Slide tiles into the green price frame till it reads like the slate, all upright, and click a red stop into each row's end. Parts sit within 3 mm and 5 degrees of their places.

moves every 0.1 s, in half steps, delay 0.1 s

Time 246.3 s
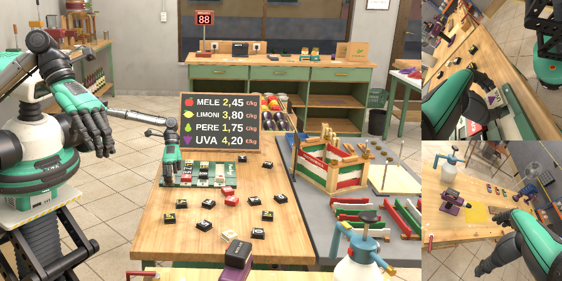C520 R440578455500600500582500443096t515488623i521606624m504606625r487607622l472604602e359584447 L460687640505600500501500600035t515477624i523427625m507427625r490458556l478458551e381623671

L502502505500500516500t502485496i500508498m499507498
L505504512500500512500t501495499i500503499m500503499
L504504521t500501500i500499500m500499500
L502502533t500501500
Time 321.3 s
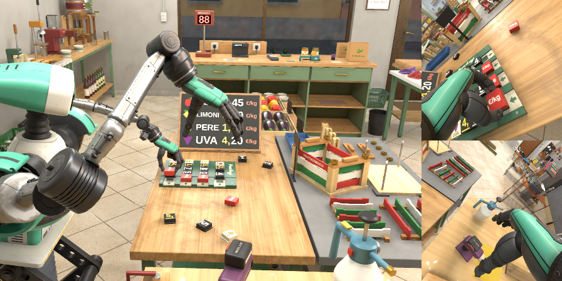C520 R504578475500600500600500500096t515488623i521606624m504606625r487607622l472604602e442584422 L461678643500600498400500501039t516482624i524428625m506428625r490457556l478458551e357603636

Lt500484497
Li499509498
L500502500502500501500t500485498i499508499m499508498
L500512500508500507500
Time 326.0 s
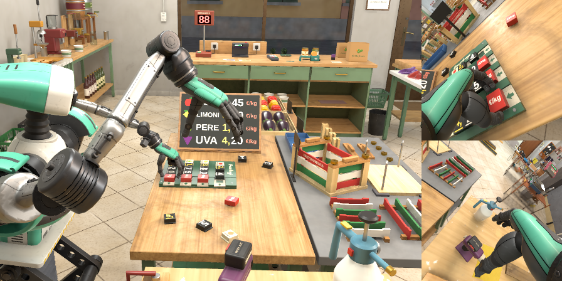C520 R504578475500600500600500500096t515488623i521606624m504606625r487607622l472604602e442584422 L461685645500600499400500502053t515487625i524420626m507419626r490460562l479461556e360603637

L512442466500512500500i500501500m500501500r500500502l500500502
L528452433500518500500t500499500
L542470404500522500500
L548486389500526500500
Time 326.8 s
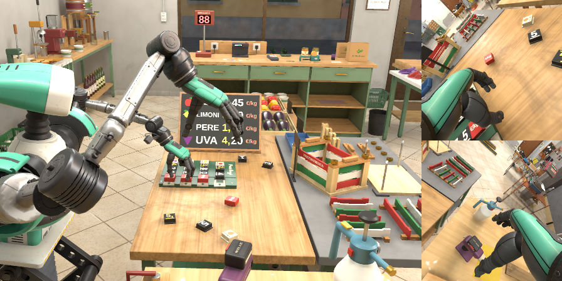C520 R504578475500600500600500500096t515488623i521606624m504606625r487607622l472604602e442584422 L474673613500600500404500529051t516486625i524421626m507420626r490460566l479461559e372606641

L547500387500524500500
L549500388500526500500
L549500388500526500500
L548504389501524498500e604542482
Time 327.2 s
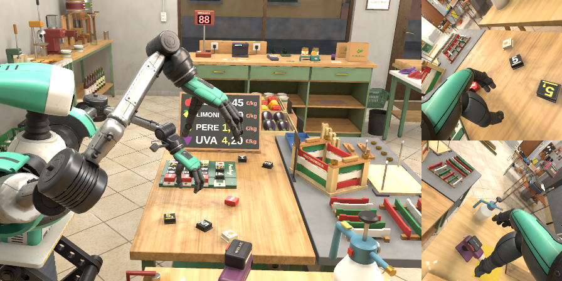C520 R504578475500600500600500500096t515488623i521606624m504606625r487607622l472604602e442584422 L485673588499600500411499546051t516486625i524421626m507420626r490460566l479461559e392615643

L547510391499524497500e602534472
L540516403498522499500
L532522422500518500500
L522520448501512498500
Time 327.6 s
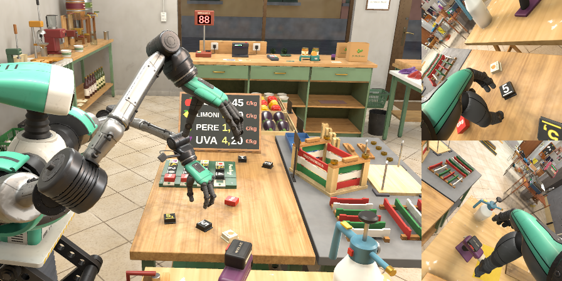C520 R504578475500600500600500500096t515488623i521606624m504606625r487607622l472604602e442584422 L494675565500600500421500561051t516486625i524421626m507420626r490460566l479461559e414623638

L512516470499508497500
L505508487
hold
L499498502500500500500
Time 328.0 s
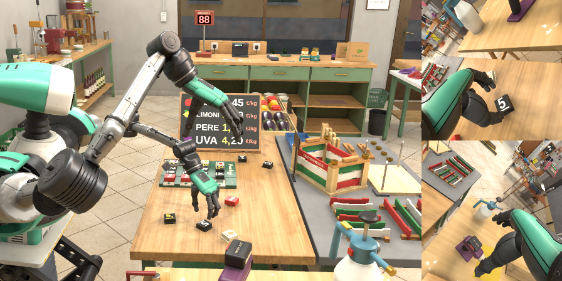C520 R504578475500600500600500500096t515488623i521606624m504606625r487607622l472604602e442584422 L498679557500600500425500567051t516486625i524421626m507420626r490460566l479461559e421626634

L499500502
L500502500
L497516501
L495530502
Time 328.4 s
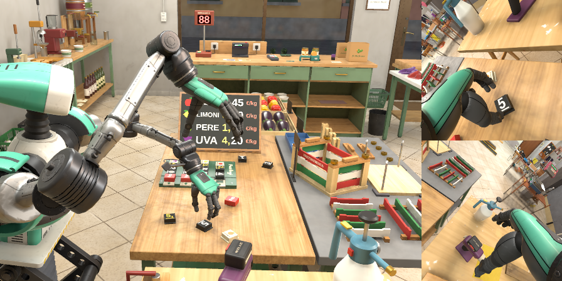C520 R504578475500600500600500500096t515488623i521606624m504606625r487607622l472604602e442584422 L498679557500600500425500567051t516486625i524421626m507420626r490460566l479461559e421626634

L497540501
L500542500t499497500i500503500m500503500
L500534500t499492500i500509500m500509500
L498524499t500498500i500502500m500501500
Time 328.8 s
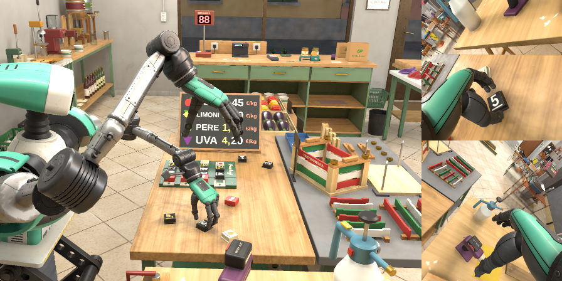C520 R504578475500600500600500500096t515488623i521606624m504606625r487607622l472604602e442584422 L497688558500600500425500567047t515484625i524422626m506422626r490460566l479461559e421628633

L500512500t501491499i499505499m500505499r500500499l500500499
L499504502t500496500i500505500m500505500r500500501l501500500
Lt500496500m500505500r500500501l500500501
L500500500i500501500m500501500
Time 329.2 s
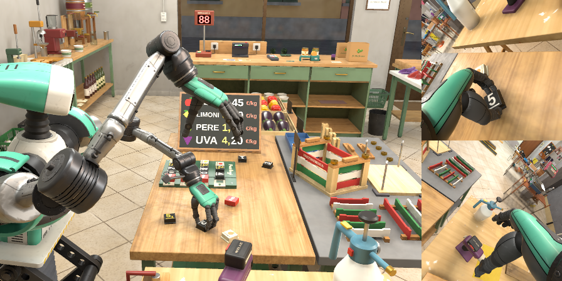C520 R504578475500600500600500500096t515488623i521606624m504606625r487607622l472604602e442584422 L497690558500600500426500567035t515478625i524429626m507429626r490460566l479461559e421630633

Lt501488497i499503498m500503498r500499498l500500498
Lt502480495i499507498m499507497r500500497
L500498500t502479494i499509498m499509497r500500497
L498488499t502480495i499511498m499511497r500500497l501499497
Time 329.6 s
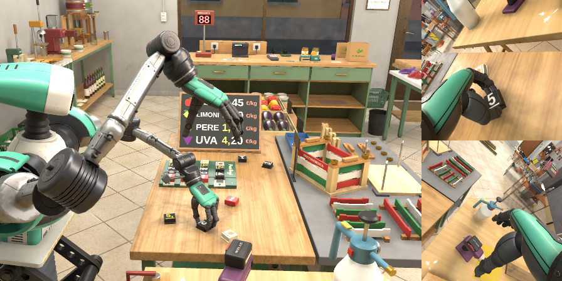C520 R504578475500600500600500500096t515488623i521606624m504606625r487607622l472604602e442584422 L497690558500600500425500567033t516476624i524429625m506429625r490460564l479461558e421630633

L499472502i499512498m500511497r500500497
L500446512500494500500r500500497l501499498
L504430530500486500500t501479494m500510497r500500497l500500498
L511436563500478500500
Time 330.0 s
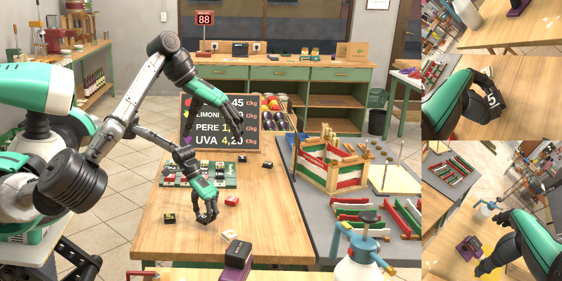C520 R504578475500600500600500500096t515488623i521606624m504606625r487607622l472604602e442584422 L498682560500600500423500564032t516476624i524430626m506429625r490460561l479460555e420628634

L517454597500474500500t501480494i499510497m500509497r500499497l500500498
L520472616500472500500t501481495l500499498
L521488622500470500500t501482495
L523496623500470500500t502480495m499509497r499499498l500499499
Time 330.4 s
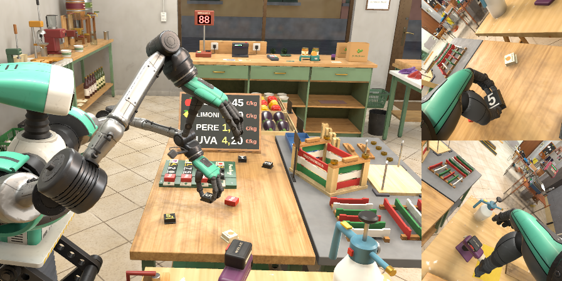C520 R504578475500600500600500500096t515488623i521606624m504606625r487607622l472604602e442584422 L501674581500600500412500548032t515476624i524430625m507429625r491459558l479459552e411622639

L521498622500470500500t502479494l500499499
L521500622500470500500r499499499
L521502622500470500500m500510497r500498499
L521506622500470500500
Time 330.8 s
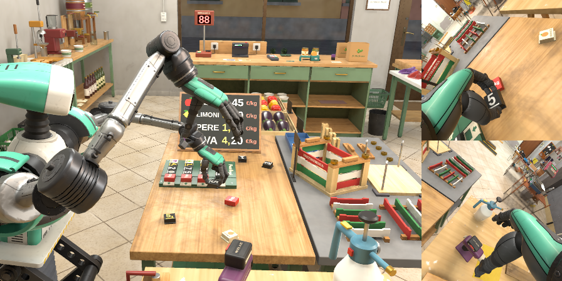C520 R504578475500600500600500500096t515488623i521606624m504606625r487607622l472604602e442584422 L506674607500600500404500527032t515476624i524430625m506429625r490458556l478458551e404620641

L521510619500472500500
L520518603502474501500
L516524582503478499500
L510524556501484498500e507498499
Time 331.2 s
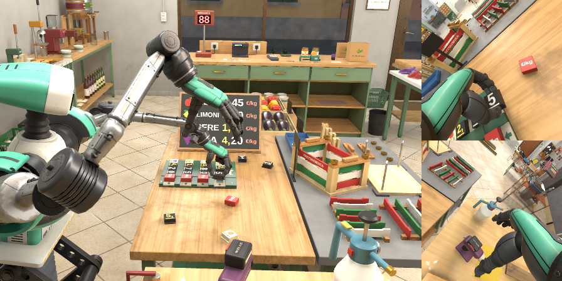C520 R504578475500600500600500500096t515488623i521606624m504606625r487607622l472604602e442584422 L511677631499600500400499507032t515476624i524430625m507429625r490457556l478458551e403620641

L505520532501490498500
L504508514
hold
hold
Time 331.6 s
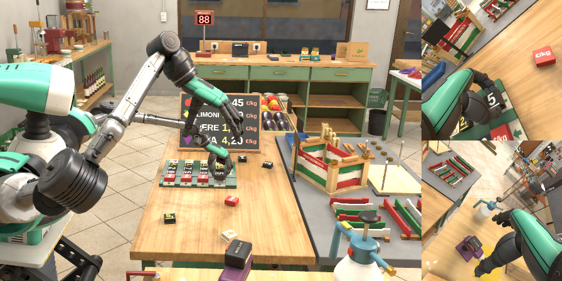C520 R504578475500600500600500500096t515488623i521606624m504606625r487607622l472604602e442584422 L512680637500600500400500501032t515476624i524430625m507429625r490457556l478458551e404620641

L502520501503500490500
L503536504503498483500
L499532502501500487500
L497518501500500496500
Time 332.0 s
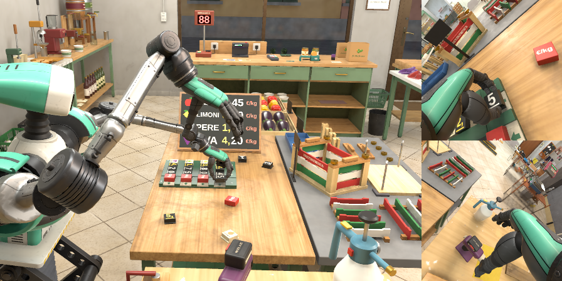C520 R504578475500600500600500500096t515488623i521606624m504606625r487607622l472604602e442584422 L513685638508600501400508500032t515476624i524430625m507429625r490457556l478458551e403620641

L496508500499500502500
L494504499499500506500
L497502501500500512500
L503502504500500516500
